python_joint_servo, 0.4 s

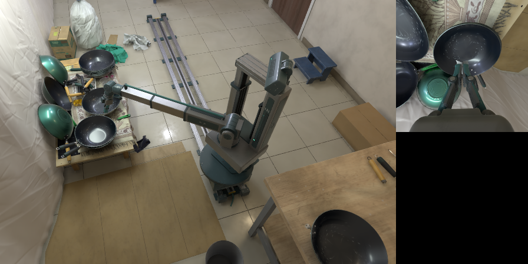R joints 61 91 229 206 16 -78 -53, 558 -801 251, 34 -7 -94, 17 99 -1, 1. Torso joints 214. Base. Camera 997 643 1827, -43 -43 -79, -75 66 5
arm.servo_j([1.069, 1.594, 0.229, 0.206, 0.274, -1.366, -0.928])
arm.gripper.move(0.001)
torso.move(0.214)
base.move(0.000, 0.000, 0.000)

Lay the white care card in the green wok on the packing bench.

arm.servo_j([0.965, 1.654, 0.215, 0.193, 0.271, -1.384, -0.851])
arm.gripper.move(0.000)
